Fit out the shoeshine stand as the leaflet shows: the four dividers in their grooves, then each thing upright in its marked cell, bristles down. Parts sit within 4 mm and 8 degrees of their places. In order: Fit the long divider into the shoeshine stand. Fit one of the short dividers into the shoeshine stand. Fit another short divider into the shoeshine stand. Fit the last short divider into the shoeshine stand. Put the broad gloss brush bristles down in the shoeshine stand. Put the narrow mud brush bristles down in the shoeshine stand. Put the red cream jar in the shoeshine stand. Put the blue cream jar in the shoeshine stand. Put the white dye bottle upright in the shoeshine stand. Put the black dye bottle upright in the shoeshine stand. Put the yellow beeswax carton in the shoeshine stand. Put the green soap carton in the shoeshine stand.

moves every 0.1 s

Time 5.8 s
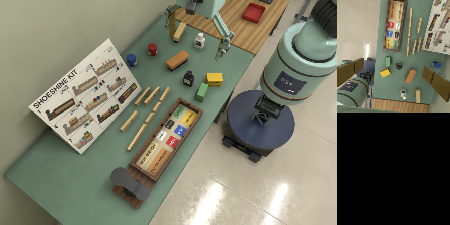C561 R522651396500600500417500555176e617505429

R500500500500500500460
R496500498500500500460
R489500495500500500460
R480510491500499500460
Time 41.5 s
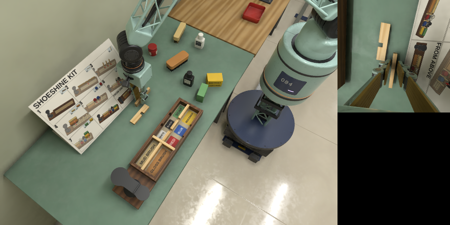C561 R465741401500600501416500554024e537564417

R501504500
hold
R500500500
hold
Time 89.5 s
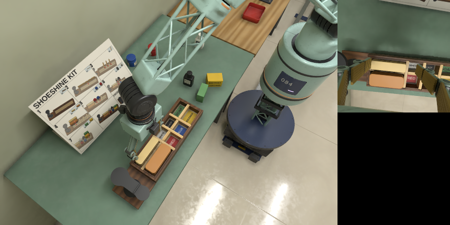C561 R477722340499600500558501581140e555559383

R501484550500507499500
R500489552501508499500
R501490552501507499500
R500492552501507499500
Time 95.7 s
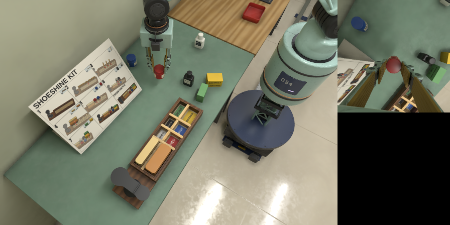C561 R489712421500600502599500489047e562535431

R510498448498509500500
R510498447499510499500
R509499447499510499500
R509500447498509499500
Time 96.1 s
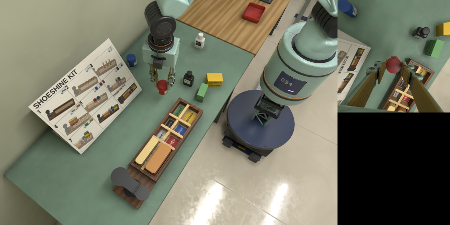C561 R493711398500600502597500474047e565535417

R510501448498509500500
R509502448498510500500
R509503448498510500500
R509504448498509500500
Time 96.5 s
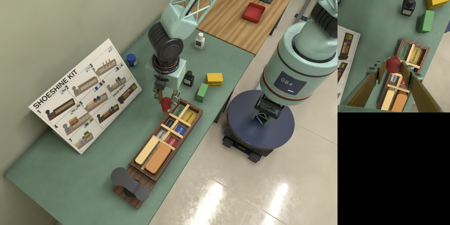C561 R498712376500600502592500460047e567537404

R510505448499509500500
R510507449499509500500
R509511454498508500500
R507513460498507500500
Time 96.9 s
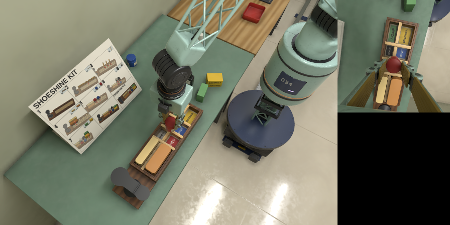C561 R502714356500600502586501450047e569541391

R505514472498505500500
R502514484
R500509494
R500502499
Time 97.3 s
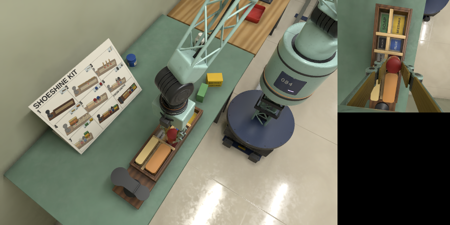C561 R504720345501600501583500445047e568545385

hold
hold
R499505500
R499510500500501500500
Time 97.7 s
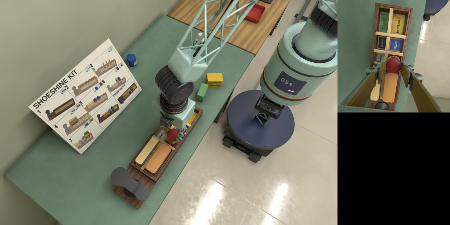C561 R504721345501600500583500445047e567545385

R500515500
R501516500
R500515500
R500512500
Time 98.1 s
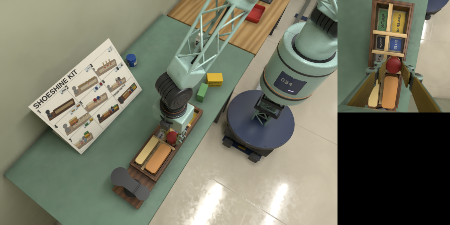C561 R504728345501600500583500444047e564549383

R500507500
hold
hold
hold
R500501500500500500524
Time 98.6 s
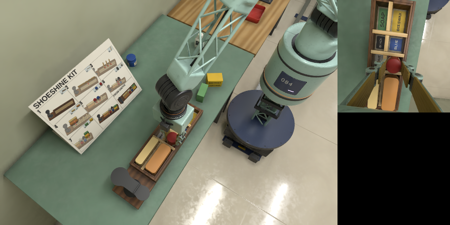C561 R504729345500600500583500444047e563550382

hold
hold
hold
hold
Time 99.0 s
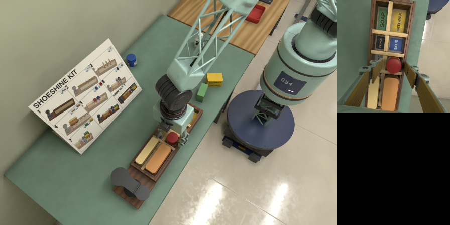C561 R504730345501600500583500444071e563551382

hold
R500493501
R500481502
R497472512500498500500
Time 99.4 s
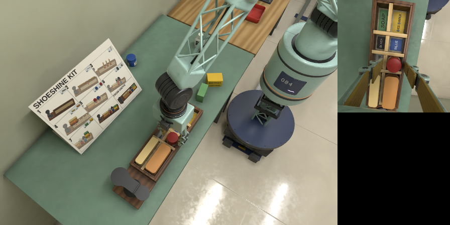C561 R504726346500600500583500444072e565548384

R493472528500496500500
R489477542500494499500
R487482548500493499500
R485488550501492499500
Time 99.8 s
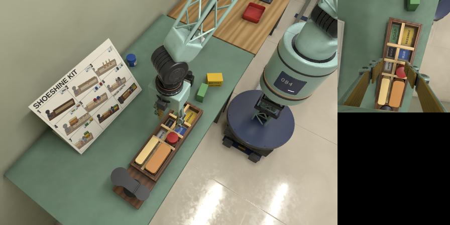C561 R499715362500600499587500451071e567540396

R484491551501492500500
R484494552501492500500
R484495552501492500500
R483497551501493500500
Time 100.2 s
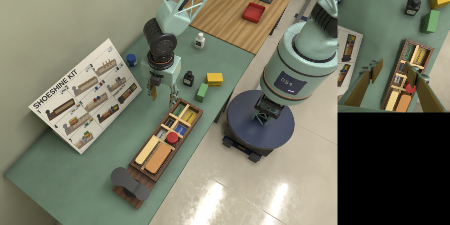C561 R492712384500600499593499462071e564538411

R482498550502493500500
R481499550502492500500
R481500551502492500500
R481501551502493501500
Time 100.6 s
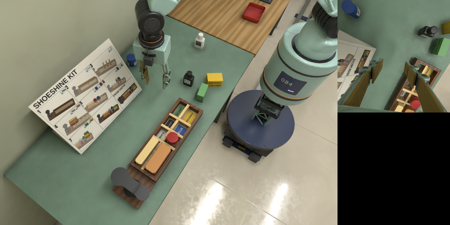C561 R484711406501600499596498474071e559538424

R480502550501493501500
R478503549501492501500
R477505549502492501500
R476505547502493501500
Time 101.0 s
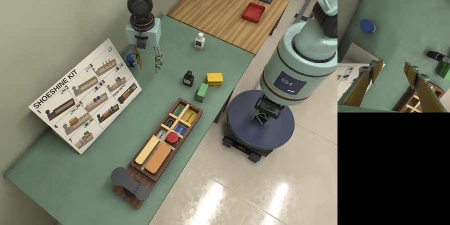C561 R475713428501600499599499485071e554542436

R476507547501493501500
R473509546501493501500
R471510544502492501500
R470512540502493501500
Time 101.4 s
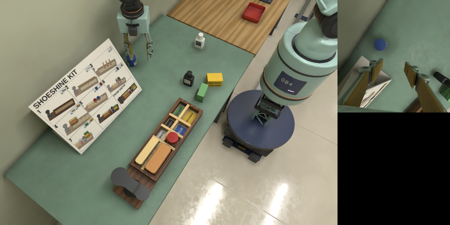C561 R463716448501600499600498497071e546549448

R470513534501494502500
R473513525501495502500
R478511517
R485508509502499502500
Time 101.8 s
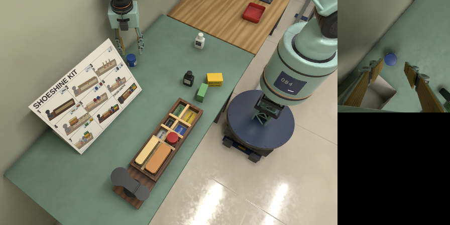C561 R452721460502600498600498504071e539559455

R493504503
hold
R500499499
hold
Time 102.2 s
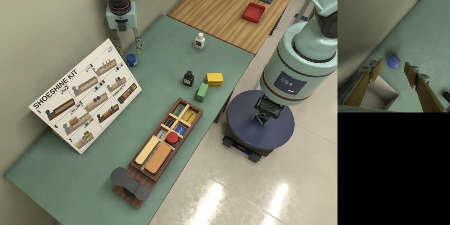C561 R450722461500600500600500504071e538560455

hold
R500507499
R500515499
R500522499
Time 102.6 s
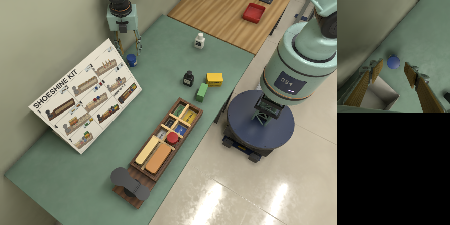C561 R450725460500600500600500504071e537561455

R501523499
R500518499
R500511500
R500504500
